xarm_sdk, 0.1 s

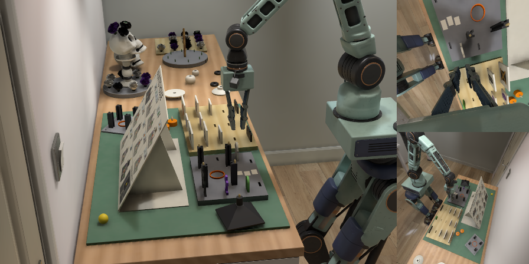R 405 -29 131, 0 -1 -100, 100 2 0, 18. Base. Camera 637 1653 918, -6 -90 -43, -100 8 -4
arm.set_servo_cartesian([404.5, -29.5, 131.1, -179.9, 0.7, 91.3])
arm.set_gripper_position(111)
base.move(0.0, 0.0, 0.0)

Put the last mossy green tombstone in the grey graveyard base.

arm.set_servo_cartesian([393.6, -80.3, 137.1, -179.9, 0.7, 91.8])
arm.set_gripper_position(136)
base.move(-0.1, 0.1, 0.0)
